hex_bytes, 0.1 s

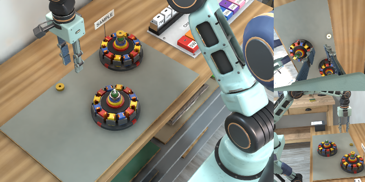R -199 926 880, 0 100 -1, -78 1 63, 41. Base. Camera 1106, 0 77 64, 100 0 0

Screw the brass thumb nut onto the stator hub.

8018AA8D87FC7F85D4B47800800800
